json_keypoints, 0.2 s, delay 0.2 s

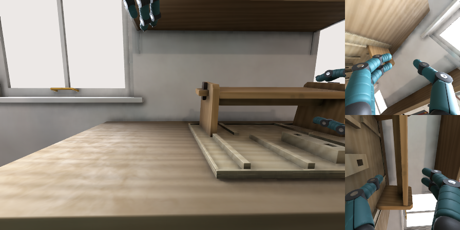R 531 -361 125, 99 13 4, -4 1 100, 84, tips 0 -51 146, 12 49 147, -12 50 146. L 517 70 303, 76 -8 -64, 55 61 58, 46, tips 0 32 146, 12 -31 147, -12 -31 146. Base. Head 0 8. Camera 183 1 137, 99 0 -14, 0 -100 0
{"right": {"points": [412.0, -376.9, 120.3, 533.1, -361.3, 73.4, 528.5, -360.0, 177.3], "thumb": [0.0, -51.4, 145.6], "index": [11.5, 49.5, 146.9], "middle": [-11.5, 49.9, 146.5]}, "left": {"points": [425.8, 79.4, 380.2, 535.4, 89.7, 322.1, 499.1, 49.7, 284.1], "thumb": [0.0, 32.2, 145.8], "index": [11.5, -31.3, 146.6], "middle": [-11.5, -30.6, 146.4]}, "base": [0.0, 0.0, 0.000], "head": [0.000, 0.140]}

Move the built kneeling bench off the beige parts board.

{"right": {"points": [412.7, -378.0, 119.9, 533.8, -362.4, 72.8, 529.3, -361.2, 177.0], "thumb": [0.0, -51.5, 145.4], "index": [11.5, 49.8, 146.9], "middle": [-11.5, 50.2, 146.4]}, "left": {"points": [426.5, 78.0, 380.0, 536.2, 88.6, 322.0, 499.6, 48.4, 283.8], "index": [11.5, -31.0, 146.5], "middle": [-11.5, -30.5, 146.5]}, "base": [-1.8, 11.5, 0.000]}
